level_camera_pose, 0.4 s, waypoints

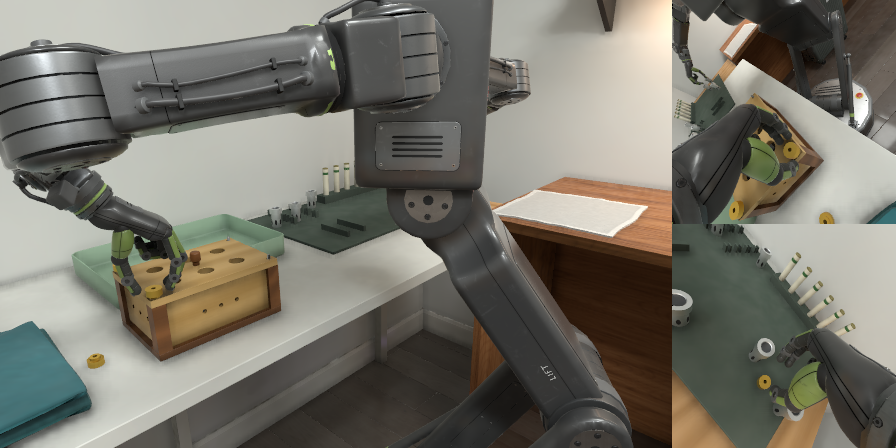R 260 352 1481, 0 100 0, -91 0 42, 35, tips 15 22 124, 24 72 125, 6 72 125, -10 40 66, -21 40 59. L -284 304 671, 0 100 1, -90 1 -44, 31, tips 15 -23 125, 24 -70 126, 6 -70 125, -10 -41 66, -22 -39 60. Base. Camera 1192, -1 31 95, 100 3 0
R565588620500600500409500542035t500500500i500500500m500500500r500500500l500500500 L429576418500600501410501456031t500500500i500500500m500500500r500500500l500500500 B500500500

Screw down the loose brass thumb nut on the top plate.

L429576418500600501410500456020t500494500i500506500m500505500
